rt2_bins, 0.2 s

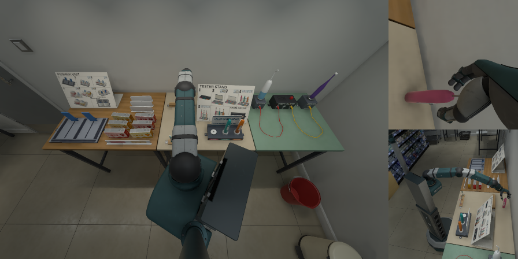R 431 -711 148, -22 -32 -92, 82 -57 0, 50, tips 15 14 124, 24 79 125, 6 79 126. Base. Head -64 57. Camera -29 110 895, 24 -48 -84, -90 -44 0

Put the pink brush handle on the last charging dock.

0 128 128 116 128 128 128 121 128 128 128 128 128 128 128 128 128 128 128 128 128 128
